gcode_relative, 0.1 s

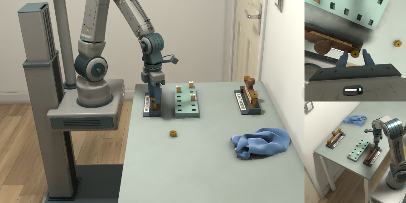R 336 -183 856, 0 0 -100, 43 -90 0, 46. Camera 406 -1619 1594, -5 88 -47, 100 3 -4

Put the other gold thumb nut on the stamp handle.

G91 G1 X0.4 Y-1.0 Z7.5 A0.0 B0.0 C0.3 S45.7
